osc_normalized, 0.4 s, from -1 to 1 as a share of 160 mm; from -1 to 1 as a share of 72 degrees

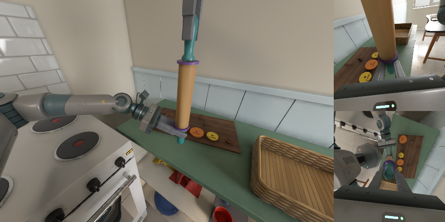R 484 -43 430, 0 0 -100, 91 -42 0, 42. L 485 -49 106, -12 -90 -42, -99 13 0, 25. Base. Head 2 31. Camera 145 4 411, 85 3 -52, 4 -100 0

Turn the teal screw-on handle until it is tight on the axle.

[-0.001, -0.004, -0.001, -0.002, 0.000, 0.642, 0.35, 0.000, 0.000, 0.000, 0.000, 0.000, 0.000, 1.00, 0.000, 0.000, 0.000, 0.000, 0.000]
